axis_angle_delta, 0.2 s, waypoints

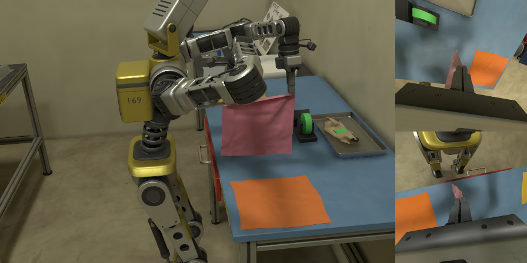R 245 -78 1131, -18 30 -94, -3 95 31, 2. L 457 -68 1146, 5 -13 -99, 3 -99 13, 2. Base. Camera 67 -1479 1713, 4 90 -44, 100 -7 -6

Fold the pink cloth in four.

right position: -0.2 0.2 -0.1; rotation: 0.13 0.17 -0.98 1.9; gripper: 0.0
left position: 0.0 -0.3 0.0; rotation: -0.11 -0.18 -0.98 1.7; gripper: 0.0
